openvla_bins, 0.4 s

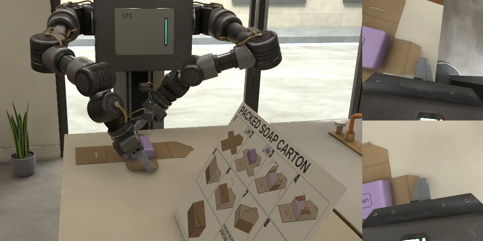R -88 127 1274, 52 77 38, 22 31 -93, 0. L -156 31 1553, -67 73 11, -22 -33 92, 0. Base. Camera 550, 2 -95 -32

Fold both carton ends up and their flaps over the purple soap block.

128 125 128 128 128 128 0 129 126 127 128 128 128 1 128 128 128
